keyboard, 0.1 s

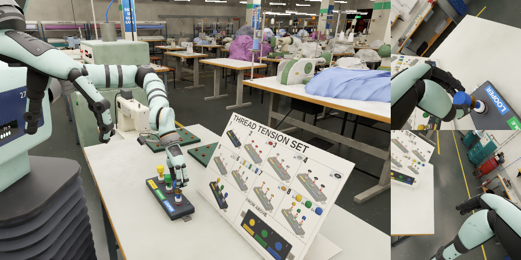R -154 112 292, 0 100 0, 99 0 -15, 81, tips 13 -10 103, 18 89 104, 3 90 105. L -59 439 679, 2 100 -2, -56 3 83, 19, tips 13 -21 104, 21 -52 106, 5 -54 105. Base. Camera 1336, 0 37 93, 100 1 0

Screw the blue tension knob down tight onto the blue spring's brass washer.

L> f2 x14
